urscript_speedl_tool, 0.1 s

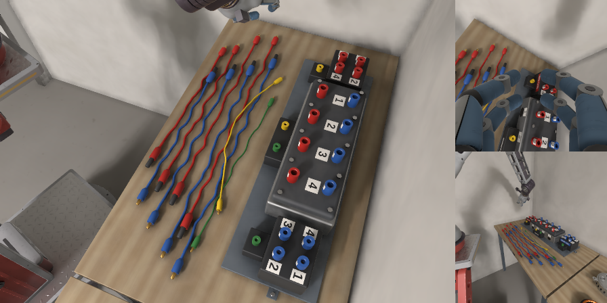R 76 505 709, 48 61 63, 83 -55 -10, 24, tips 18 -20 147, 18 20 147, -18 20 147, -18 -20 147. Base. Camera 852, 0 85 53, 100 -1 0

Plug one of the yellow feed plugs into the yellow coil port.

speedl(in_tool([0.034, 0.036, 0.080, -0.19, 0.02, 0.71]), a=5)
rq_move(206)
set_thumb([0.000, 0.000, 0.000])
set_index([0.000, 0.000, 0.000])
set_middle([0.000, 0.000, 0.000])
set_ring([0.000, 0.000, 0.000])
set_base([0.000, 0.000, 0.00])
